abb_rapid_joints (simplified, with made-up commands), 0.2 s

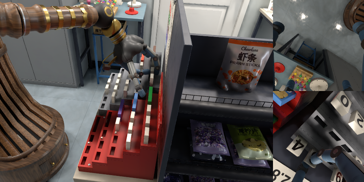R joints 26 82 -100 88 48 -60 -25, 889 -25 182, 60 11 -79, -19 98 0, 195, tips 0 -142 158, -10 0 160, 0 140 160, -35 0 181. L joints -9 100 79 117 -104 -95 -20, 426 614 403, 0 0 -100, 0 -100 0, 195, tips 0 110 179, 110 0 179, 0 -110 179, -110 0 179. Torso joints 380. Camera 1040 -727 665, -21 75 -62, 96 29 4
T_ROB_R: MoveAbsJ [26.4,82.1,-100.0,88.2,48.1,-59.5,-25.5], v10, fine, tool0;
T_ROB_R: g_MoveTo 195.4;
T_ROB_R: Set_thumb [0.0,-141.5,157.9];
T_ROB_R: Set_index [-10.2,0.0,160.0];
T_ROB_R: Set_middle [0.0,140.3,160.4];
T_ROB_R: Set_ring [-35.0,-0.1,181.3];
T_ROB_L: MoveAbsJ [-8.9,100.4,79.4,117.1,-103.9,-94.6,-19.7], v10, fine, tool0;
T_ROB_L: g_MoveTo 195.4;
T_ROB_L: Set_thumb [0.0,109.8,178.8];
T_ROB_L: Set_index [109.8,0.0,178.8];
T_ROB_L: Set_middle [0.0,-109.8,178.8];
T_ROB_L: Set_ring [-109.9,0.0,178.8];
Set_torso [380.0];

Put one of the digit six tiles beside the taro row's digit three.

T_ROB_R: Set_thumb [0.0,-141.7,157.6];
T_ROB_R: Set_index [-10.6,0.0,159.8];
T_ROB_R: Set_middle [0.0,140.0,160.7];
T_ROB_R: Set_ring [-30.2,-0.1,181.4];
